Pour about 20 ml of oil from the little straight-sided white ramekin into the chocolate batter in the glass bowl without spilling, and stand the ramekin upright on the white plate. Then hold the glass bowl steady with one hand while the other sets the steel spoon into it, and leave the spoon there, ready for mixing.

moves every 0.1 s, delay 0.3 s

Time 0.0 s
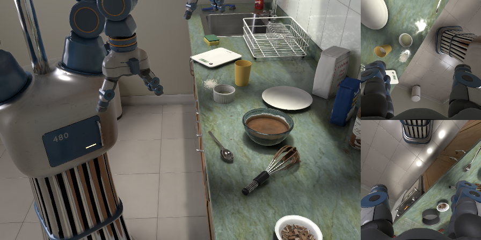C533 R467596435500600500580500560115t500428616i515570617m485570617e396513446 L518582562500600500420500440115t500572616i515429617m485429617e447500551

hold
L501504501499499499500
L502510502498497498500
L504520505495493496500
L507532507492489494500
L509541508491487492500
L510546509490485490500
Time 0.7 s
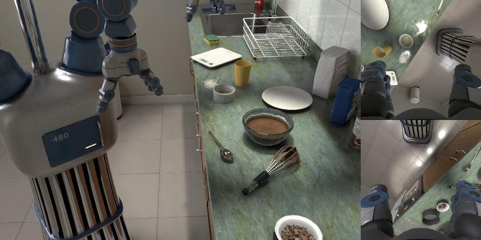C533 R467596434500600500580500560115t500428616i515570617m485570617e396513446 L519585563502600498422500438115t500572616i515429617m485429617e447500551

L511548510490484489500
L511548511490484489500
L510546510492485489500
L508541509494486489500
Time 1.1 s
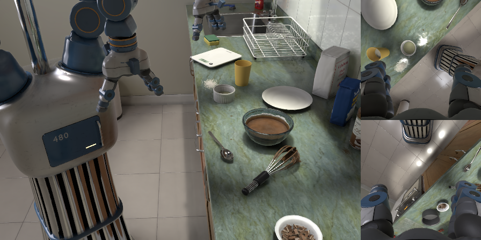C533 R467596435500600500580500560115t500428616i515570617m485570617e396513446 L522604566517597486437500423115t500572616i515429617m485429617e455502552

L508538508495487489500
L508536508495488489500e522522519
L507536507495488490500
L508537507495488489500
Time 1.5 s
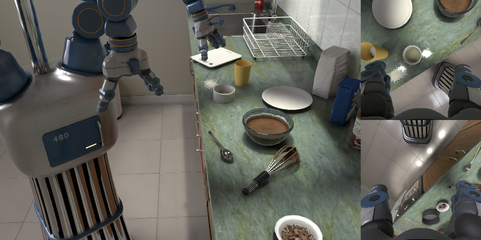C533 R468596435500600500580500560115t500428616i515570617m485570617e396513446 L526623571536591482456500410115t500572616i515429617m485429617e468510555

L509538507496487488500
L509535508497488489500
L507526506499491491500
L504515503500495494500
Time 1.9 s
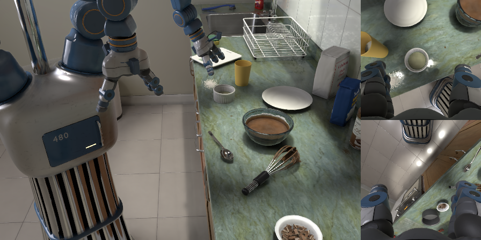C533 R467596435500600500580500560115t500428616i515570617m485570617e396513446 L529640574553583484473499404115t500572616i515429617m485429617e478521563

hold
L500500501500499499500
hold
hold
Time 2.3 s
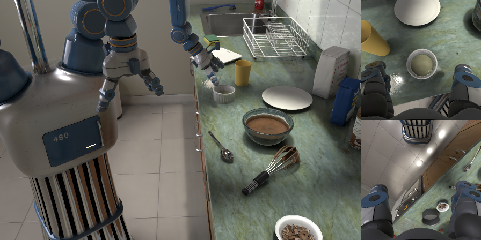C533 R468596435500600500580500560115t500428616i515570617m485570617e396513446 L532650576563577490484500401115t500572616i515429617m485429617e486533567

L502505499t500498500i500502500m500502500
L504511498t500495503i500504502m500504502
L507518498t500499500i500502500m500502500
L509523498t500496502i500504501m500504501
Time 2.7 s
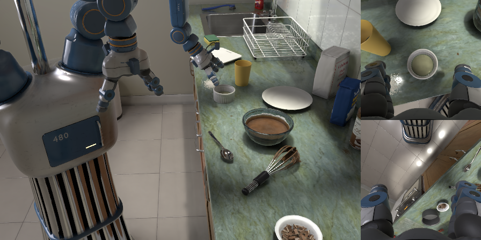C533 R467596435500600500580500560115t500428616i515570617m485570617e396513446 L532650577564577491485500401115t500572616i515429617m485429617e487533567

L509525498t500489504i500509503m500509503
L508524498t500499500i500501500m500501500
L506521498t500496501i500503501m500503501
L505518499t500505498i500496499m500496499
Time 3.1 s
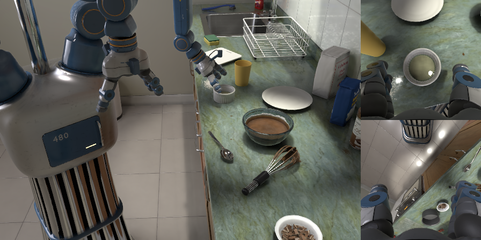C533 R467596435500600500580500560115t500428616i515570617m485570617e396513446 L535659576564577490485500401112t500568617i515434618m485434618e491540567

L504513500t500505497i500496498m500496498
L502508500i500496498e501508504
L501503500t500503498e499503504
Le500501501
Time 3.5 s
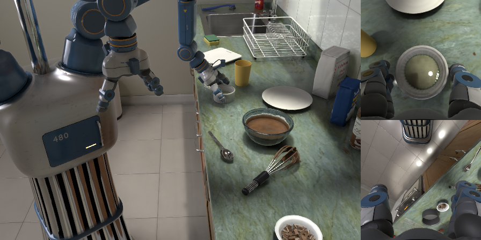C533 R467596435500600500580500560115t500428616i515570617m485570617e396513446 L538668575564577490484500401108t500566618i515435619m485435619e496550567

hold
hold
Lt500497500i500503500m500503500
Lt500495500i500505500m500505500
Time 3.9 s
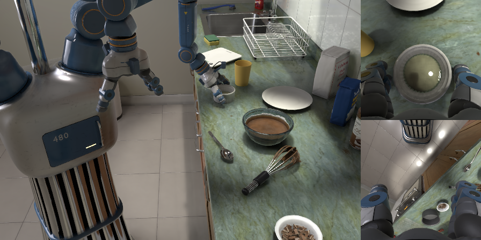C533 R467596435500600500580500560115t500428616i515570617m485570617e396513446 L538669575564577490485500401114t500569616i515432618m485433618e496552568

Lt500495500
Lt500495500i500504500m500504500
Lt500495500i500504500m500504500
Lt500495500i500504500m500504500
Lt500495500i500504500m500504500
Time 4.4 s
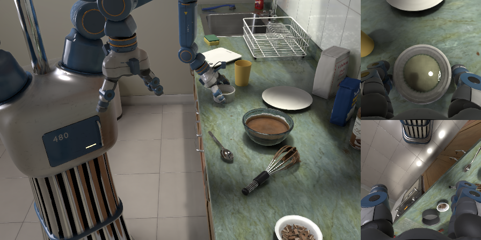C533 R467596435500600500580500560115t500428616i515570617m485570617e396513446 L538669575564577490485500401105t500565616i515437618m485437618e496552568

Lt500496500i500504500m500504500
Lt500496500i500504500m500504500
Lt500496500i500504500m500504500
Lt500496500i500504500m500504500
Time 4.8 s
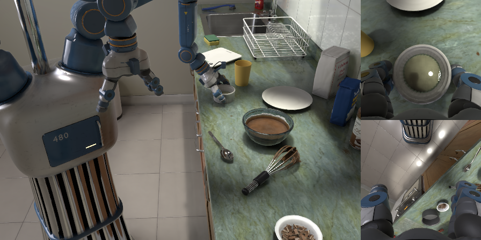C533 R467596435500600500580500560115t500428616i515570617m485570617e396513446 L538669575564577490485500401095t500559616i515441618m485441618e496552568

Lt500495500i500504500m500504500
Lt500495500i500505500m500505500
Lt500495500m500505500
Lt500501500i500499500m500505500
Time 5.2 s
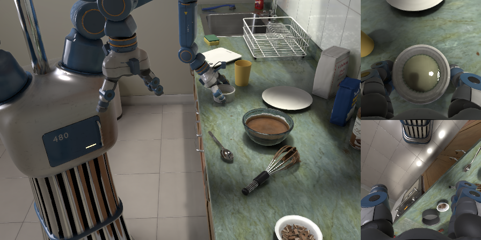C533 R467596435500600500580500560115t500428616i515570617m485570617e396513446 L538669575564577490485500401088t500555616i515445618m485445618e496552568

Lt500498500i500502500m500501500
Lt500492500i500506500m500505500
Lt500486499i500511500m500509500
Lt500485499i500511500m500510500
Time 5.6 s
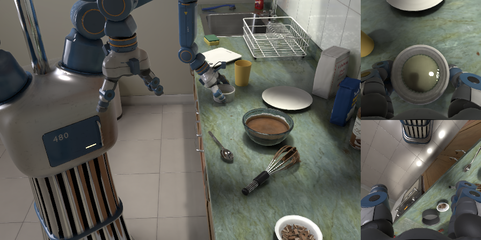C533 R467596435500600500580500560115t500428616i515570617m485570617e396513446 L538669575564577490485500401083t500553616i515447617m485449617e496552568

L500498500t500485499i500513500m500512500
L500495499
L501489497
L502481495
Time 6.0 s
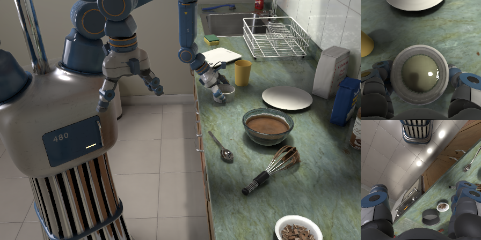C533 R467596435500600500580500560115t500428616i515570617m485570617e396513446 L538670575564577490485500401080t500551616i515448617m485449617e496552568

L503472492
L504467488
L506467483499503500500
L508470479499506500500
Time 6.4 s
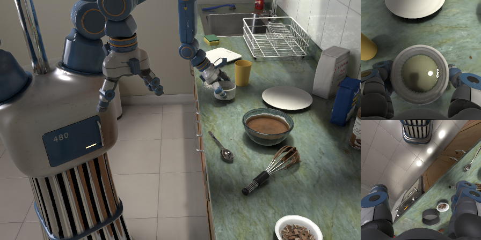C533 R468596435500600500580500560115t500428616i515570617m485570617e396513446 L539664574564577490485500401080t500551616i515448617m484449617e495547567

L511477474500509500500
L514484469500512500500e495489495
L515490464500515500500e498496497
L516494462500518500500
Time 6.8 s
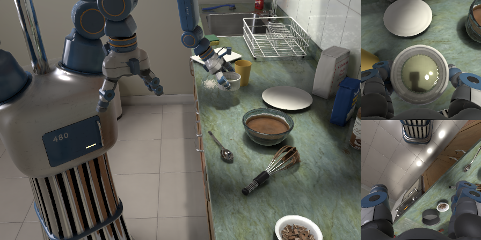C533 R467596435500600500580500560115t500428616i515570617m485570617e396513446 L542651567563576487480500402080t500551616i515448617m484449617e491535562

L516495461500519500500
L516495461500518500500
L515496462502515500500
L514495464505513501500
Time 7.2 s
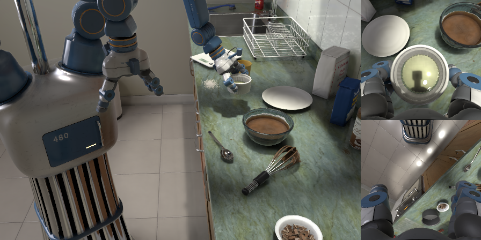C533 R467596435500600500580500560115t500428616i515570617m485570617e396513446 L550646550557577471456500410080t500551616i515448617m484449618e490533560

L513494466509510501500
L512495468512506502500
L510496473514503502500m502512500
L508497479515501502500
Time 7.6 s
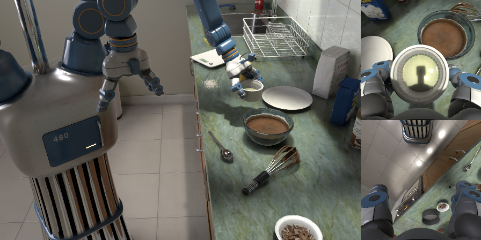C533 R468596435500600500580500560115t500428616i515570617m485570617e396513446 L558645534549579464437504423080t500551616i515448617m484449618e493534556

L506499483514500502500
L505498485513499501500
L505497487513499501500
L504497488513500501500
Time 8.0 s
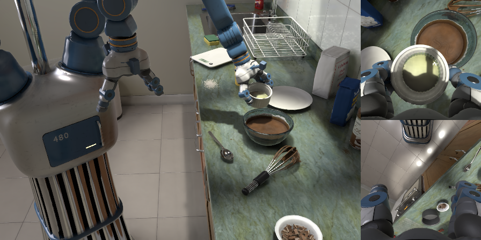C533 R468596435500600500580500560115t500428616i515570617m485570617e396513446 L563644523544587479433517428080t500551616i515448617m485449618e495533543

L504497489513500501500
L503498493510499501500
L502498495506500500500
L500499499503500500500
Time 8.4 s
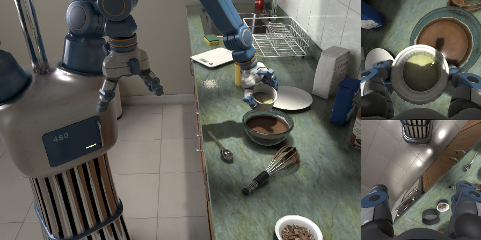C533 R468596434500600500580500560115t500428616i515570617m485570617e396513446 L565643517542591497432529432080t500551616i516448617m485449618e494533515

hold
R499499501
hold
hold
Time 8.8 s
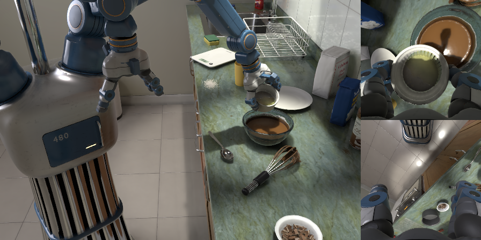C533 R468596434500600500580500560115t500428616i515570617m485570617e396513446 L566643515541591505432534434080t500551616i516448617m485449618e492538501

hold
hold
hold
hold
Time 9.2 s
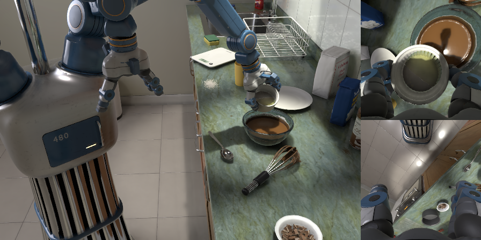C533 R467596434500600500580500560115t500428616i515570617m485570617e396513446 L566643515541591505432534434080t500551616i516448617m485449618e492538500

hold
hold
hold
hold
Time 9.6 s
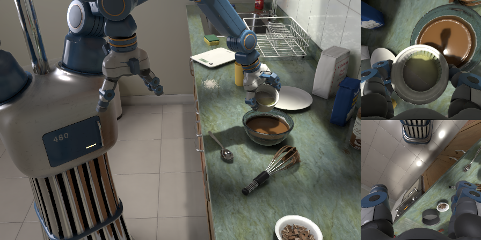C533 R467596434500600500580500560115t500428616i515570617m485570617e396513446 L566643515541591505432534434080t500551616i516448617m485449618e492538500

hold
L500499500503500500500
L500498499506500500500
L499498497509500501500
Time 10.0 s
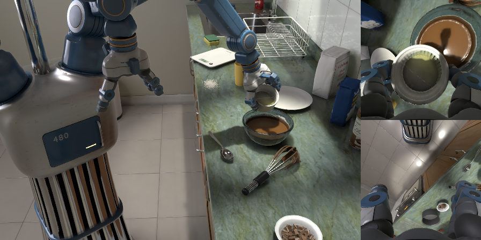C533 R467596435500600500580500560115t500428616i515570617m485570617e396513446 L566643515541591505432534434080t500551616i516448617m485449618e492538500

L499497497512500501500
L500497497513500501500
L500498498512500501500
L500498498509500501500
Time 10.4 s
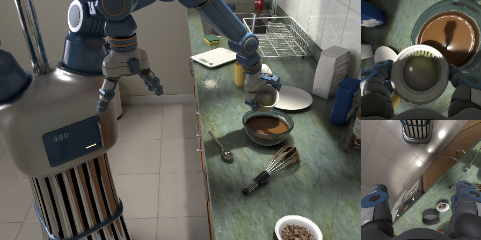C533 R467596435500600500580500560115t500428616i515570617m485570617e396513446 L566643515540591512432538437080t500551616i516448617m485449618e490541492

L500498499508500500500
L500499499507500500500
L499499498507500501500i498512500m500511499
L500499498507500501500
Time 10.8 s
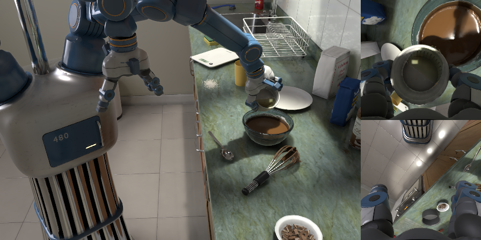C533 R467596434500600500580500560115t500428616i515570617m485570617e396513446 L566642513537589527431546445080t500551616i516448617m485449618e485551479

L500499499507500500500
L500499499507500500500
L499499498506500501500
L499499498505500501500
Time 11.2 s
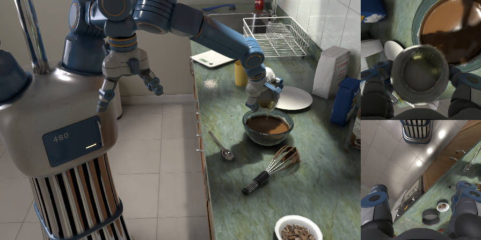C533 R467596434500600500580500560115t500428616i515570617m485570617e396513446 L567642513536585538430551450080t500551616i515448617m485450617e482558473

L500499499503500500500
hold
hold
L499499501
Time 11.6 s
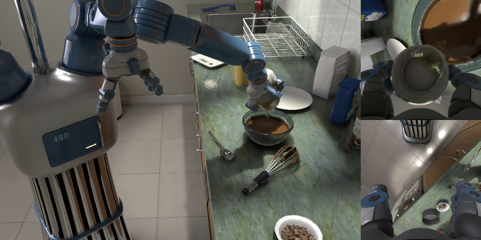C533 R467596434500600500580500560115t500428616i515570617m485570617e396513446 L567642512535582545429555455080t500551616i515448617m484450617e480564470

hold
hold
hold
L499499501498500500500
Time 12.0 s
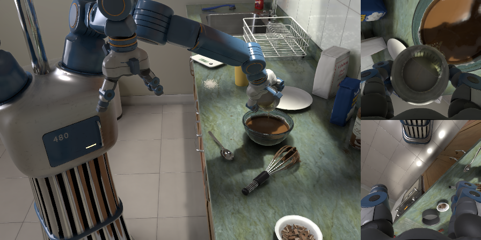C533 R467596435500600500580500560115t500428616i515570617m485570617e396513446 L567642512535582545429555455080t500551616i515448617m484450617e480564469

L499499502495500499500
L499499504490500499500
L499500505486500499500
L499500505484500499500
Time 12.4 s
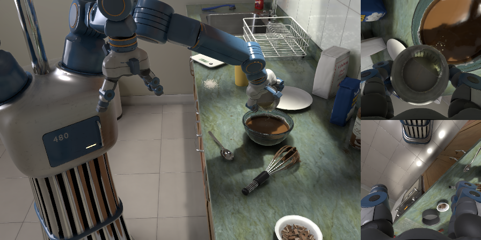C533 R467596434500600500580500560115t500428616i515570617m485570617e396513446 L567642512535583544429554454080t500551616i515448617m484450617e480563470

L499500505483500498500
L499500504483500498500
L499500503485500498500
L500500502489500499500
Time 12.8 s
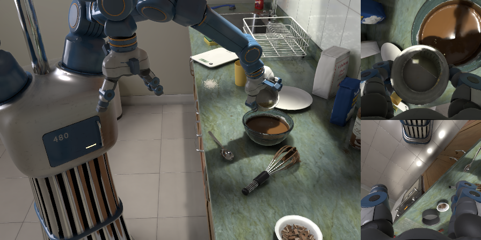C533 R467596435500600500580500560115t500428616i515570617m485570617e396513446 L566643514538589525431545443080t500551616i515448617m484450617e485551479

L500499502492500500500
hold
L499499500
Li500512499m502511499
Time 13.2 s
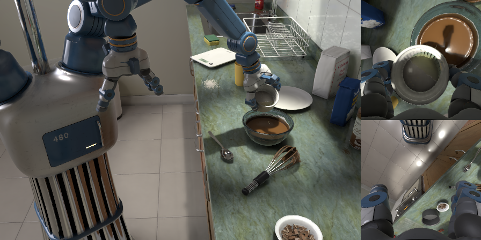C533 R467596435500600500580500560115t500428616i515570617m485570617e396513446 L566643515541591508432536436080t500551616i515448617m484450617e491539497

hold
hold
hold
hold
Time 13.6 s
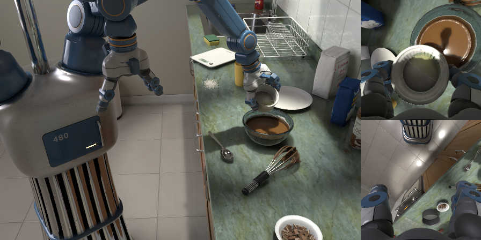C533 R467596434500600500580500560115t500428616i515570617m485570617e396513446 L566643515541591505432534434080t500551616i515448617m484450617e492538500

hold
hold
hold
hold
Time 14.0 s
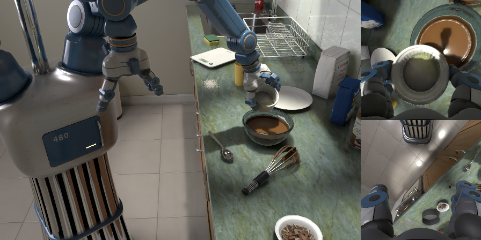C533 R467596435500600500580500560115t500428616i515570617m485570617e396513446 L566643515541591505432534434080t500551616i515448617m485449617e492538500

hold
L499499501498500499500
L499499501495500499500
L500500502492500499500
